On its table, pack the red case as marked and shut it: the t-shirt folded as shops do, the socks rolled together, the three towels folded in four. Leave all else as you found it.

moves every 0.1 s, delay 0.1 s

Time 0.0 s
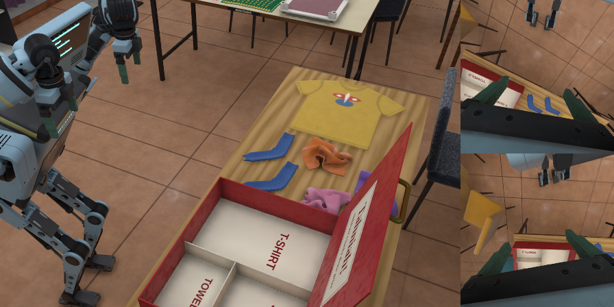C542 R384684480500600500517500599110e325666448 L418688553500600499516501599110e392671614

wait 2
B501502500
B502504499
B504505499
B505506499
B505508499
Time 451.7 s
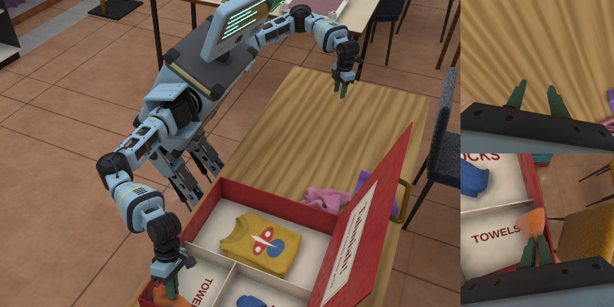C542 R460778402507591459459466415008e409736486 L619772643500600500533500406043e578715708

R504517508
R505515512
R507514515
R508513517e495505504
R509512518e495504503
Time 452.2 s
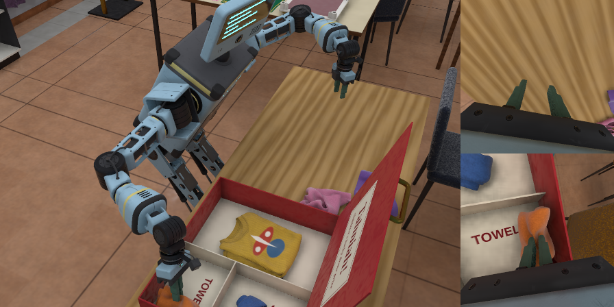C542 R462788408507591459459465415008e406737488 L619772643500600500533500406043e578715708

R510511518e496503503
R509511517501500500500
R509510517
R508510516501500499500
R505506510
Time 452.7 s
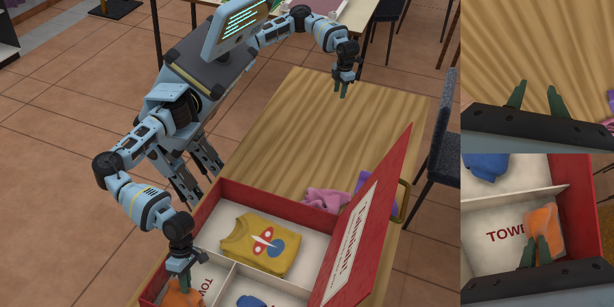C542 R467794418508591460460466415008e403739490 L619772643500600500533500406043e578715708

hold
hold
hold
hold
R504504507501500500500
R507508515
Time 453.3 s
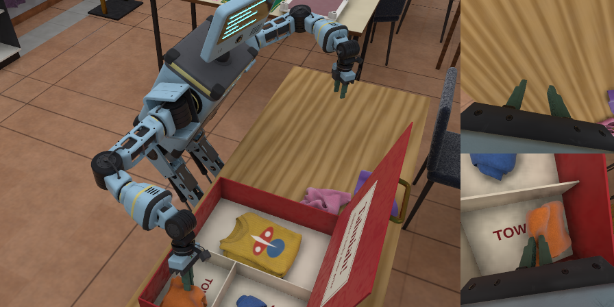C542 R468796420508592461459467415008e403739490 L619772643500600500533500406043e578715708

R509510518502501499500
R509510517503501499500
R509509517504500498500
R509509518504499498500e500505501
R509509518504500498500e499504501
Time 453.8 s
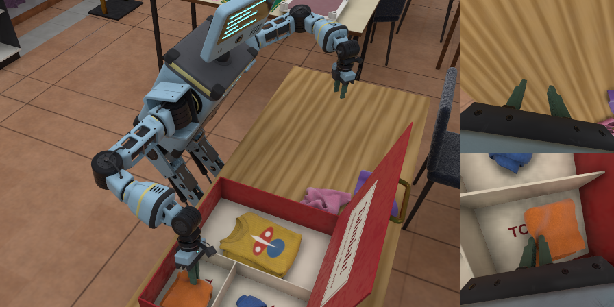C542 R473801430510593465458472414008e402738490 L619772643500600500533500406043e578715708

R509507517504500498500
R507506514504500498500
R505504511502500499510
R503502506501500499508
R501500502501500500508
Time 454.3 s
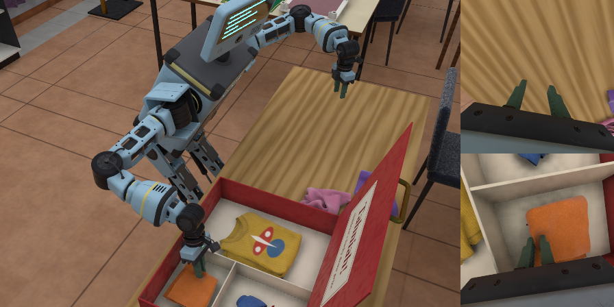C542 R477805438513595470458478412018e402739491 L619772643500600500533500406043e578715708

R501499501
R501498501500500500511
R501497501
R500496501
R501495501
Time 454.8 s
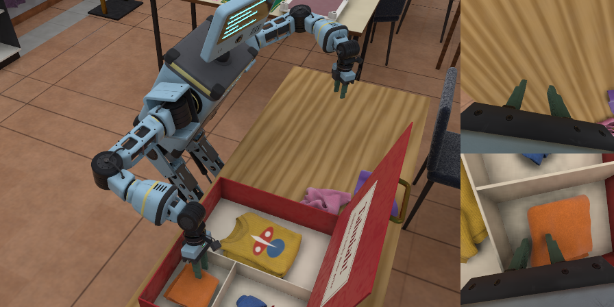C542 R477804439513595471457479412034e402739491 L619772643500600500533500406043e578715708

R501493501
R500487503
R498481504
R498474504
R498469502e498503502
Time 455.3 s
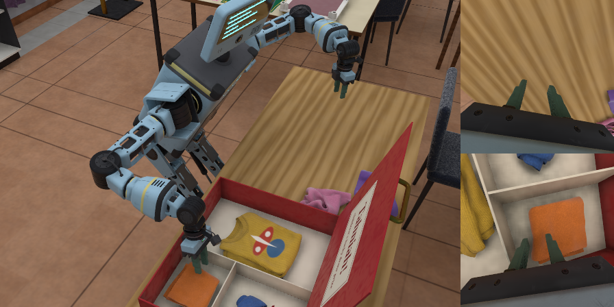C542 R477798440513595471457479412034e401739492 L619772643500600500533500406043e578715708

R498467499e499504501
R498468496
R498472495
R499478496
R499487498
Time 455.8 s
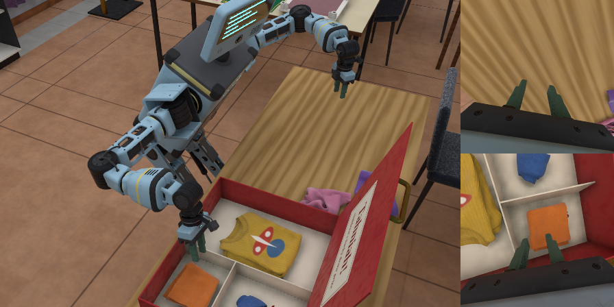C542 R476781439513595471457479412034e401740492 L619772643500600500533500406043e578715708

hold
hold
R500500500
R501498500500499500503
R504491503501499499500
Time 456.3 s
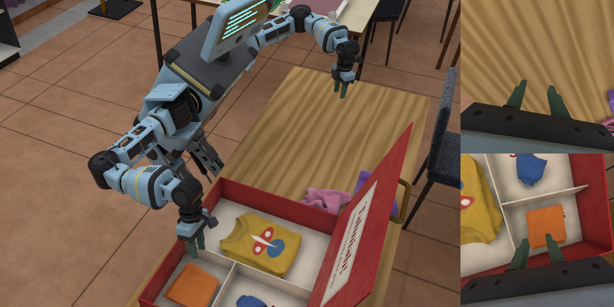C542 R476777439513595471457479412034e401739491 L619772643500600500533500406043e578715708

R508482508503500498506
R515474515505500498500
R521473520506500498500
R525481525505500500500
R528490528504500501500
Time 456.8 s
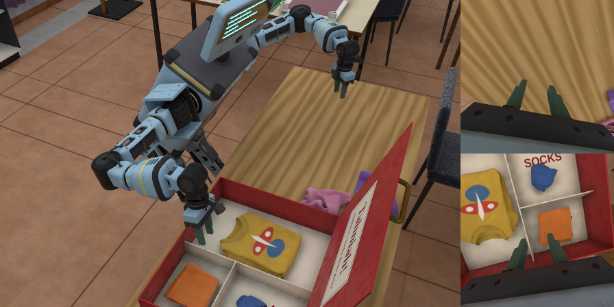C542 R483766447516596478457487411040e405737489 L619772643500600500533500406043e578715708

R530494531504500501500
R531495534505500502503
R533496536505500502500
R535497537504500502500
R536497537504500501500
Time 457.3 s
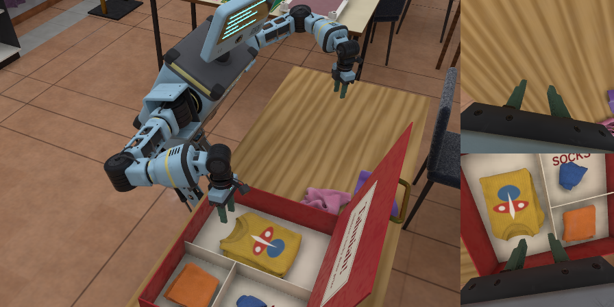C542 R500763466513598486457493410043e417732482 L619772643500600500533500406043e578715708

R537497537505501501500e535487490
R537498536505501501500e538485491
R537499535504500501500e539486493
R536500533503500502503e542486495
R537499531503500502500
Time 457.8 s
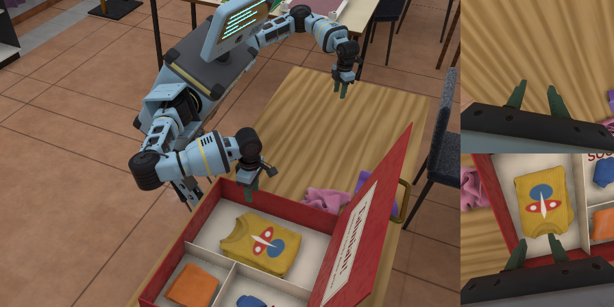C542 R520763487510599494457499410043e437725477 L619772643500600500533500406043e578715708

R539501530502500502500
R540504528502500502500
R542506527501500502500
R543507527501500502503
R542508526501500502500
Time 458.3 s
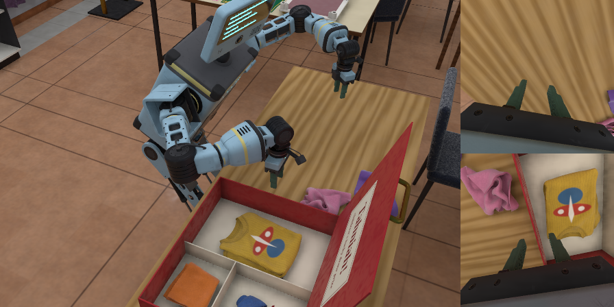C542 R542764504505600498457500410049e464720478 L619772643500600500533500406043e578715708

R542509523501500502500
R541510521501500502500e544497517
R540512519501500502500
R538519516
R535525512
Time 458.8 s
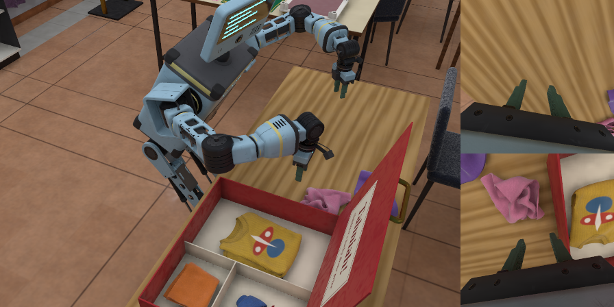C542 R564770517500600500457500410049e490718487 L619772643500600500533500406043e578715708

R528523508
R518518504
R509510501
hold
hold
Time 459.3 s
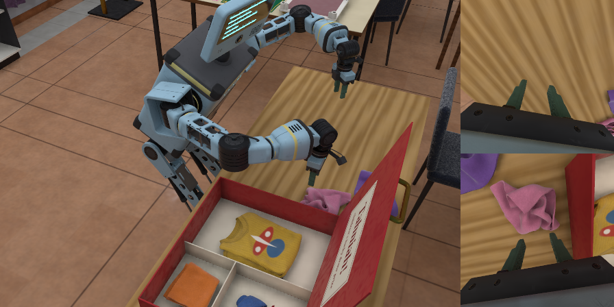C542 R575780521500600500457500410049e502724494 L619772643500600500533500406043e578715708

hold
R500500500499497500500
R501501501496494499500
R502503501494490498500
R502504501492488498497
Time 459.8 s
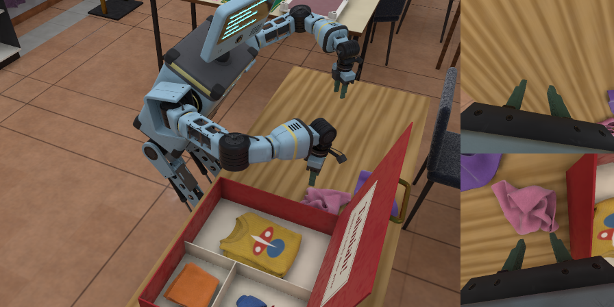C542 R576780521502600496463497407049e502723495 L619772643500600500533500406043e578715708

R502504501491487498500
R503503501491486497500
R502504501491486497500
R502504501491486498500
R502504501491486498500
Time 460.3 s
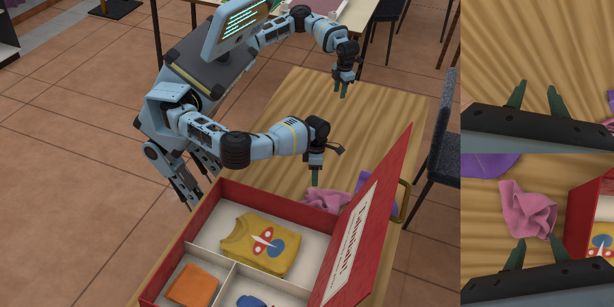C542 R577782522510598481487482403046e503722495 L619772643500600500533500406043e578715708

R502504501491486498497
R502504501491486497500e500494501
R503503501491486497500
R503503501491487498500
R502504501491487498500
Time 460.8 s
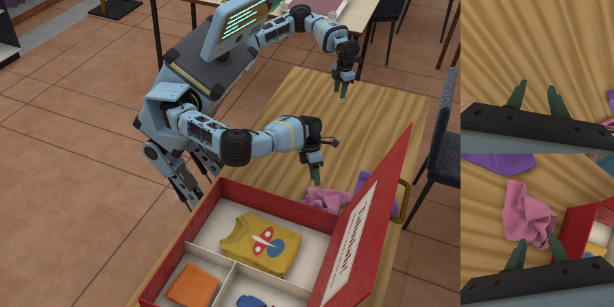C542 R578784522522592468512465407043e503720496 L619772643500600500533500406043e578715708

R502504501491486497500
R502504501491486497497
R503504501491486498500
R503504501491487498500
R502504501491487497500
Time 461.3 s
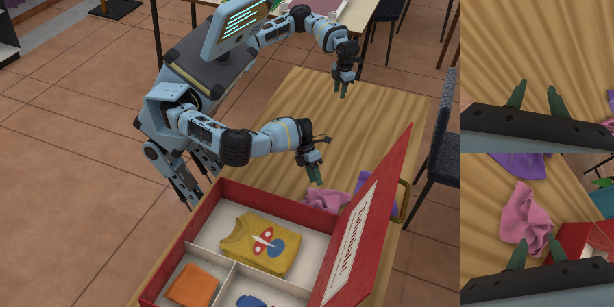C542 R579787523536584460533448421040e503720496 L619772643500600500533500406043e578715708

R502504501491486497500
R502503501491486498500
R503504501491486498497
R503504501491486497500
R502504500491487497497e497498498
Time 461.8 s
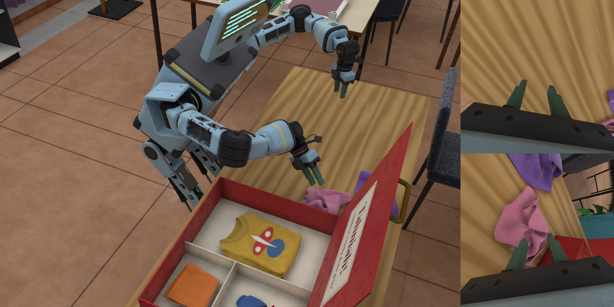C542 R581789524552574458548434442037e502720495 L619772643500600500533500406043e578715708

R502504500491487498500
R502503501491487498500
R502503501493489498500
R501502501496492499500
R501501501498496500500
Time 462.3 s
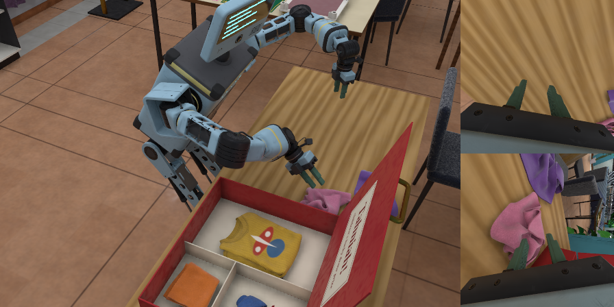C542 R582790525565565460555424465037e500720494 L619772643500600500533500406043e578715708

hold
hold
hold
R501500501500503499500
R502500503499507499500
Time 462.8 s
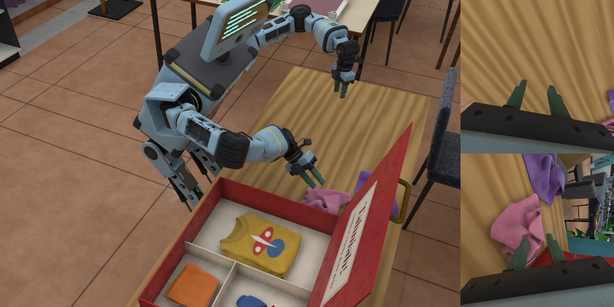C542 R582790525565565461555424467037e500720493 L619772643500600500533500406043e578715708

R504501506499511500500
R505501507499514499500
R505501506498515499500
R505502505498515499500
R505501504499515499500e521504522
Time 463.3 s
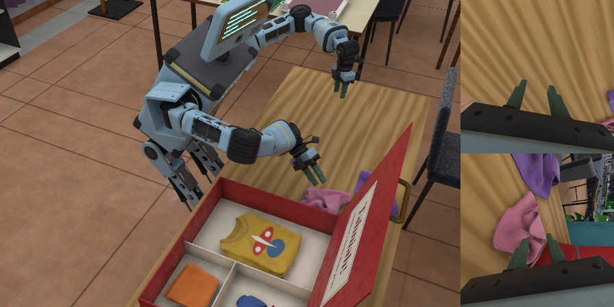C542 R584791528555563445545422456037e509723501 L619772643500600500533500406043e578715708

R505502503499515499500
R505503501498515499500
R505504500498515499500
R505504500499515499500
R505504500499515499500
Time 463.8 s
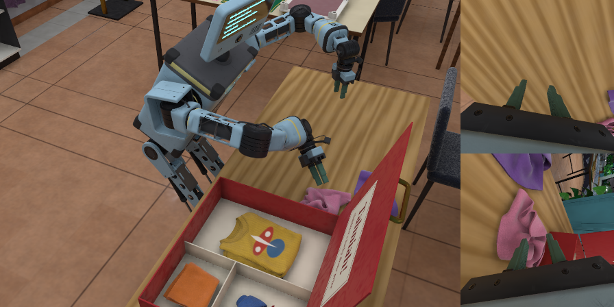C542 R587793529538561430529420447037e519727512 L619772643500600500533500406043e578715708

R505504499498515499500
R505505498498515499497
R505506498499515499500
R505506497499514499500
R505509494499508500500
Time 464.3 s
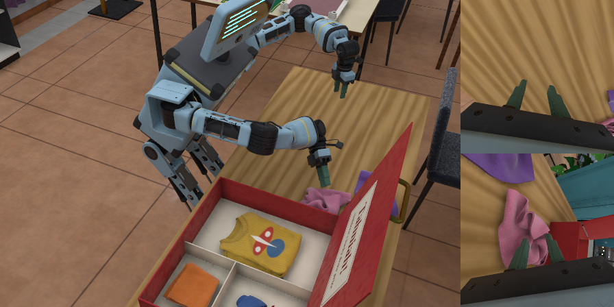C542 R590796528517559421512419442034e525734523 L619772643500600500533500406043e578715708

R504512491
R502512491500500500500
R502509493
R501505496
hold
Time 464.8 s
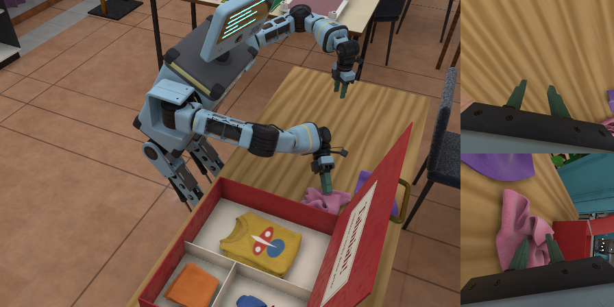C542 R592801524513558420509419442034e526739526 L619772643500600500533500406043e578715708

hold
hold
R500500498
R501500495
R501500492
R501500490
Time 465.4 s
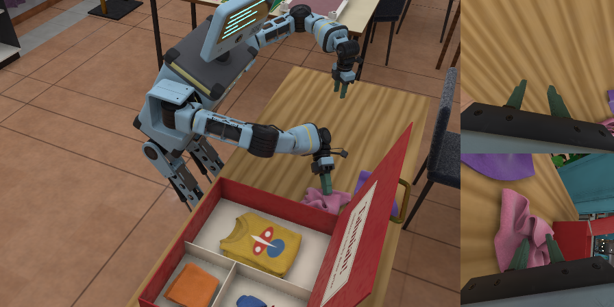C542 R592802523513558420509419442034e526739526 L619772643500600500533500406043e578715708

R501501489
R502501489
R501501491
R501500494
hold
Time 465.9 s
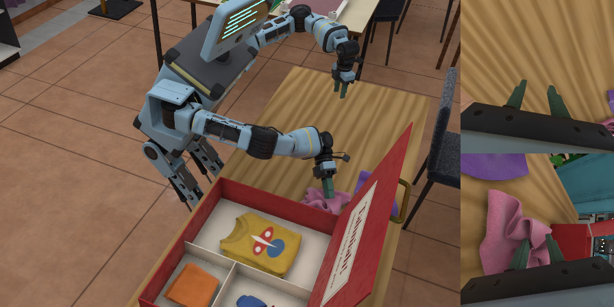C542 R593802517513558420509419442034e525739523 L619772643500600500533500406043e578715708

R500500499501500500500
R500500500501500500488
R500500500
hold
hold
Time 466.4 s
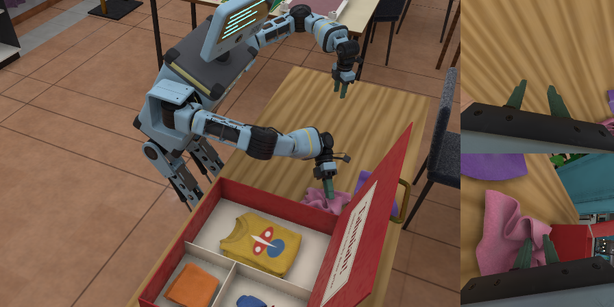C542 R593802517513559420509419442022e525739523 L619772643500600500533500406043e578715708

R500500499500500500488
hold
R500500499500500500495
R500500500500500500495
R500499500
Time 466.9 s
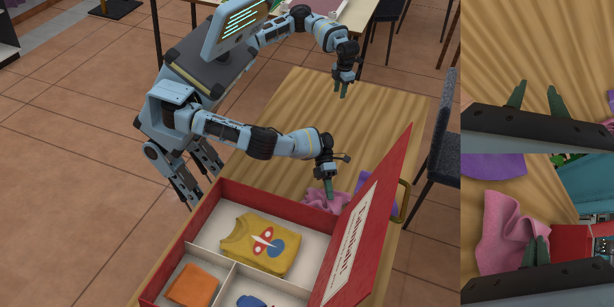C542 R593802516513559420509419442003e525739523 L619772643500600500533500406043e578715708

hold
hold
hold
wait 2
L499500498499502499500
L498500496497506497500
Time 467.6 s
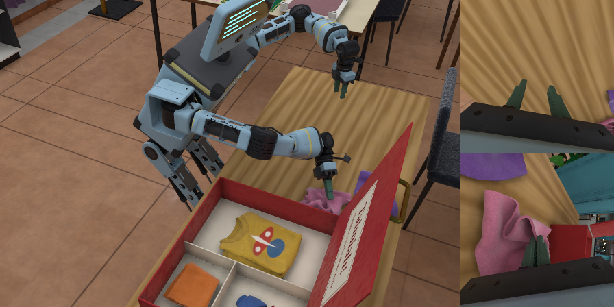C542 R593802516513559420509419442003e525739522 L619772643501600500533500405043e578715708

L497499494496509495500
R500499500 L496499492494512494503
R500495500500499500500 L495499491493513493500
R500488500500498500500 L495500491493513493500
R499480501501498500500 L495499490494513493500
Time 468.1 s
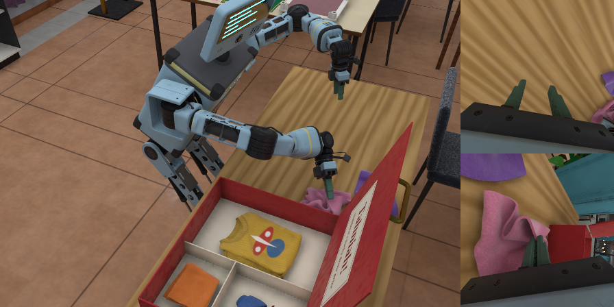C542 R593800516514559421510419442003e525738522 L617772639510599489512488402046e576716713

R499474502501497500500 L495499490494513493500
R499472502501496500500 L495499491493513493500
R499472503502496500500 L495500491493513493503
R499473504502496500500 L495500491493513493500
R499473504501495501500 L495499490493514493500
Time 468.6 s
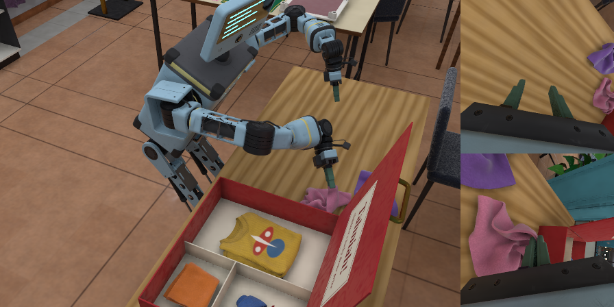C542 R592786518519561423514421441003e522729517 L614772633519594474485476404049e574719718

R499473504501493501500 L496499491493513492500
R499473506502492501500 L495500491494513493500
R499474508502491501500 L495500491494513493500
R499474508501491501500 L495499490493513493503
R499474510501491501500 L495499491493513493500
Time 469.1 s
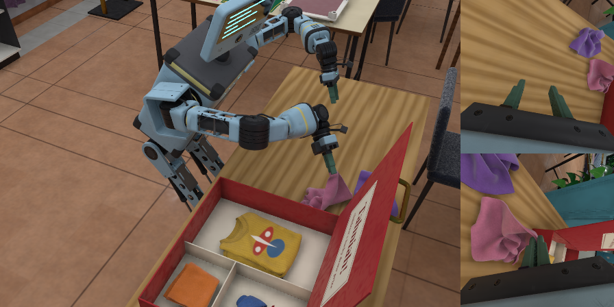C542 R591771521529563428524422442003e517719512 L612771628524587457457469415051e571723723

R499474511502490501500 L495499491493513493500
R499474512502490501500 L496499491493513493500
R499474512502491500500 L495500490494514493500
R499475513502491500500e491482498 L495500490494514493500
R499475512501491501500 L495500491493513493503e497503504
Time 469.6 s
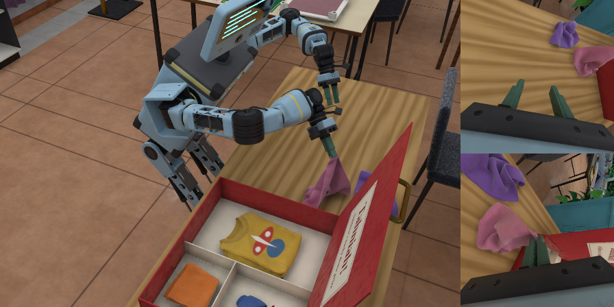C542 R591756527541565437535424445003e513710509 L609771622522578441433468433052e569726726

R499475513501491501500 L495499491493513493500
R499475513502491501500 L495499491493513493500
R499477513502490502500 L496500491493513493500
R499476513501491501500 L496499490493513493500
R498476514501492501500 L495499490493513493500
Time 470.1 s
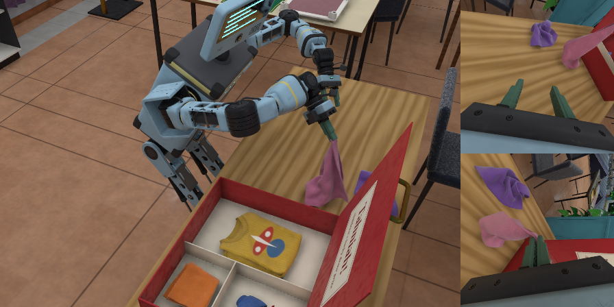C542 R590742535550568446546426451003e508701508 L607770617515567427415472456055e567729728

R499476515501491501500 L494500491494513493503
R499476515501491501500 L495500491494513493500
R499477516501492501500 L495499490493513493500
R499477516501491501500 L495499490493514493500
R498478517501491501500 L495499491493514492500
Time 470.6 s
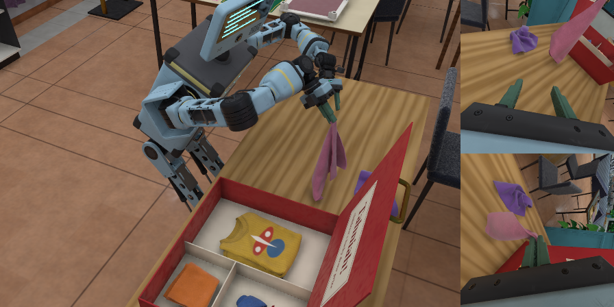C542 R589729543557569456555428458003e505696509 L604770612504556417403481482058e568732727

R498477516501492501500 L495500491493513492500
R498477517501492501500 L495499491493513493503
R498478517501492500500 L495499490494513493500
R498479516500492500500 L495500491494513493500
R498484513500494500500 L496500493495510494500
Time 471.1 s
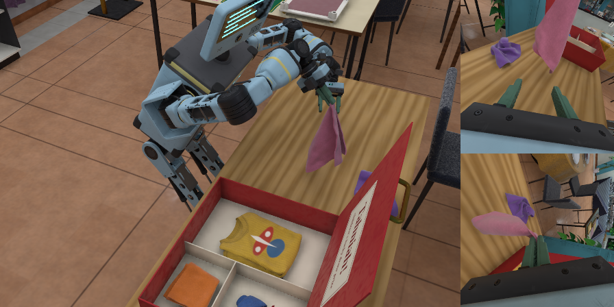C542 R587716552563570467562429466003e504691511 L601770606489546412401495509061e571737723

R498489510500496500500 L497500495496507496500e504502495
R499494505
R500498501
hold
L500500500500501500500
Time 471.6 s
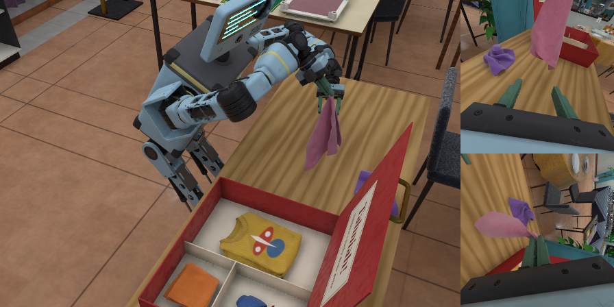C542 R586712556564570470563429469003e503689513 L600770605484542411402500518061e573739721

hold
L500500500500500500500
hold
hold
hold
